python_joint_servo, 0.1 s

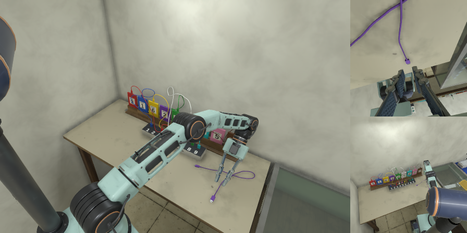R joints -1 71 -21 47 5 104 -23, 515 -118 83, -67 -10 -74, 15 -99 0, 24. Torso joints 347. Base. Camera -33 -328 865, 57 53 -62, 70 -71 3
arm.servo_j([-0.011, 1.240, -0.369, 0.817, 0.085, 1.818, -0.408])
arm.gripper.move(0.024)
torso.move(0.347)
base.move(0.000, 0.000, 0.000)

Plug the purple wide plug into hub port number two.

arm.servo_j([-0.007, 1.266, -0.367, 0.818, 0.084, 1.801, -0.405])
